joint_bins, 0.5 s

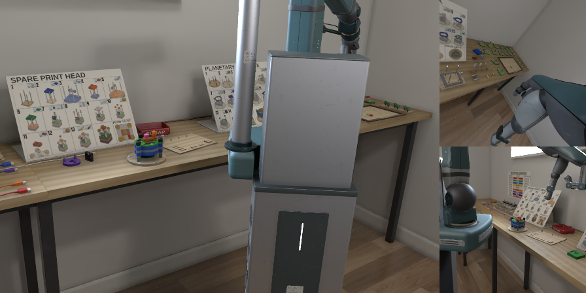R joints 33 -12 122 33 0, 429 -218 317, 0 0 -100, 85 -53 0, 62, tips 15 -7 124, 15 96 125, 6 44 74. Torso joints 610. Base. Camera -1191 221 558, 94 1 -33, 2 -100 4

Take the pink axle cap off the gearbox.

79 131 139 113 129 78 128 141 115 129 114 117 128 128 128 128 128 128 128
